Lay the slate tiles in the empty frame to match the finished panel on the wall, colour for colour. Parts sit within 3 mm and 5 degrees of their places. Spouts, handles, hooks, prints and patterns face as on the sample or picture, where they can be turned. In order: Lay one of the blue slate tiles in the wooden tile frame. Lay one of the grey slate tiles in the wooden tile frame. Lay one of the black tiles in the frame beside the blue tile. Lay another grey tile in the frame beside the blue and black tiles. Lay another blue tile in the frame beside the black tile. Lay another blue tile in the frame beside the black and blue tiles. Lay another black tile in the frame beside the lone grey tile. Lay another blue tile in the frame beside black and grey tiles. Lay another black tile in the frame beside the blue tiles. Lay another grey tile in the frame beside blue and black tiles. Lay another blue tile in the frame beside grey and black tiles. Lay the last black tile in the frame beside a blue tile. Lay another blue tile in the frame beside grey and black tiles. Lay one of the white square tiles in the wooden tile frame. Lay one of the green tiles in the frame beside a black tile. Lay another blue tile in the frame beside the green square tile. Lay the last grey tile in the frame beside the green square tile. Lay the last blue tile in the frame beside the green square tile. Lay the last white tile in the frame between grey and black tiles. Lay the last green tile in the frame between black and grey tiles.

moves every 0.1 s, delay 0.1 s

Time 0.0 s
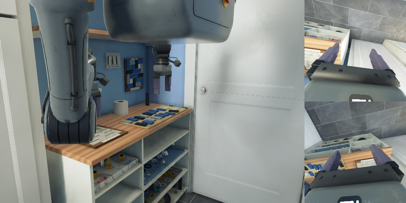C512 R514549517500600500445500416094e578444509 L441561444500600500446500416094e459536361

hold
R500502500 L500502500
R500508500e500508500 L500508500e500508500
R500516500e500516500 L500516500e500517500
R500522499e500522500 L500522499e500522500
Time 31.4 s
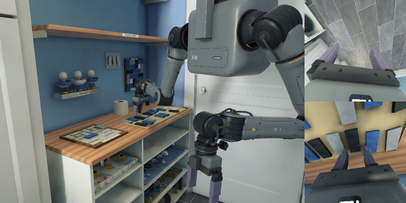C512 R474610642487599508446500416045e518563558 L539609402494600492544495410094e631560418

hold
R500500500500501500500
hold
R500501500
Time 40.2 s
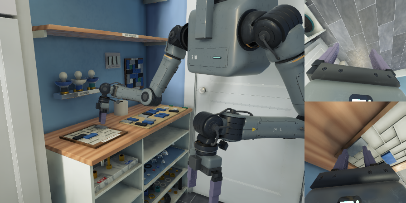C512 R425609590486599494536500407045e501560543 L539608402494600492544495410094e631560418

R538500537500516500500
R540500533500516500500
R542500531501515500500
R543500529501515499500
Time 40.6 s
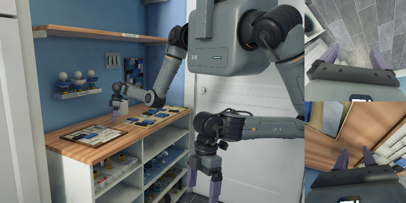C512 R440609603485599497516500401045e505562542 L539609402494600492544495410094e631560418

R545500527500515499500
R547500525500515500500
R548500522500515500500
R549501519500516499500e506503495
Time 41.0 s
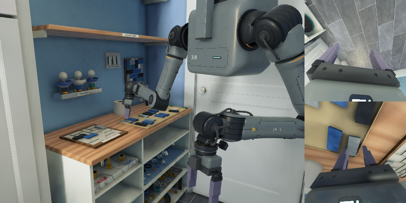C512 R464609616485599501490500401045e511565540 L539609402494600492544495410094e631560418

R549500517500516499500
R550500514500515500500
R550501511500515500500
R548501509500515499500
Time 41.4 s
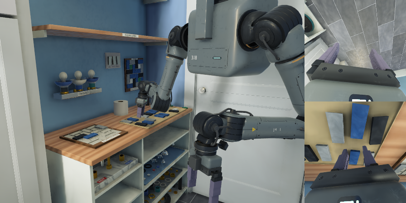C512 R483609622485599504469499405045e512566538 L539608402494600492544495410094e631560417

R541500508500515499500
R530501505501513499500
R520502502501510500500
R511504501500505500500
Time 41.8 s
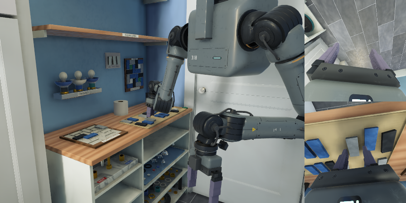C512 R500610624487599508449500414045e516567535 L539609402494600492544495410094e631560417

R503506501
hold
hold
hold
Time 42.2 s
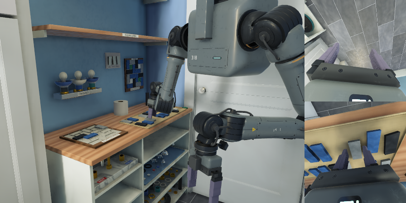C512 R501611625487599508448500415045e517567535 L539609402494600492544495410094e631560417

R500505500
R500510500
R500512499500501500500
R500510499
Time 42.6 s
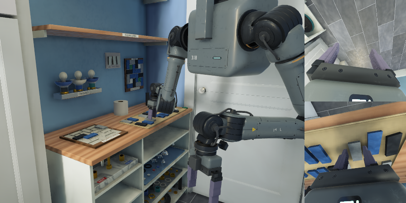C512 R501615624487599508447500415045e520568535 L539609402494600492544495410094e631560417

R500505500500500500500
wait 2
R499500500500500500460
R500500500500500500460
R500500500500500500460
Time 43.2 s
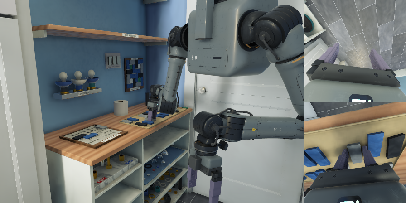C512 R501616624487599508447500415045e521568535 L539608401494600492544495410094e631560417

hold
hold
R500500500500500500490
R500500500500500500490
R500500500500500500490
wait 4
R500492500
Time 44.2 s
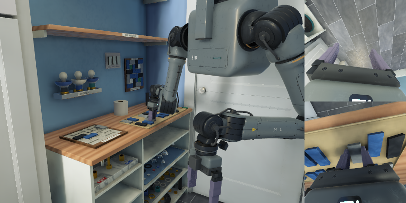C512 R501616624487599508447500415036e521568535 L539608402494600492544495410094e631560417

R499485500
R492484498
R485486493
R475489488
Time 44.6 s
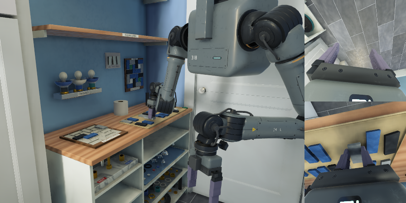C512 R498610624487599508447500415036e517567534 L539609402494600492544495410094e631560417

R465493483
R458495479e501500492
R454497475e502500493
R453498472
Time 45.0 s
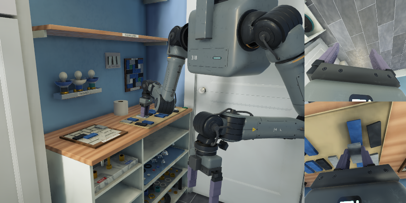C512 R483607616488599508447501415036e518567531 L539608401494600492544495410094e631560417

R455499470
R456500468
R457500467
R459500466
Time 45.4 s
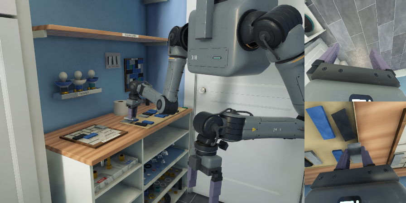C512 R465607604488599508447501415036e521568530 L539609401494600492543495410094e631560417

R460500464
R462500462
R464500460
R465499458
